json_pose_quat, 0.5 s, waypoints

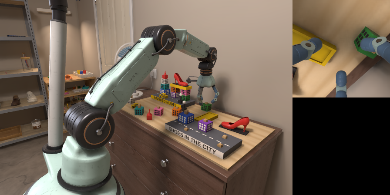R 617 31 968, 10 1 -100, 99 6 10, 62, tips 0 -39 146, 34 20 146, -34 20 146. Base. Camera -187 -481 1275, 58 76 -30, 79 -61 -1
{"arm": {"position": [0.617, 0.031, 0.968], "rotation": [0.034, 0.683, 0.729, 0.036], "gripper": 0.062, "thumb": [0.000, -0.039, 0.146], "index": [0.034, 0.020, 0.146], "middle": [-0.034, 0.020, 0.146]}, "base": [0.000, 0.000, 0.000]}

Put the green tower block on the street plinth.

{"arm": {"position": [0.668, 0.065, 0.963], "rotation": [0.046, 0.675, 0.735, 0.049]}}
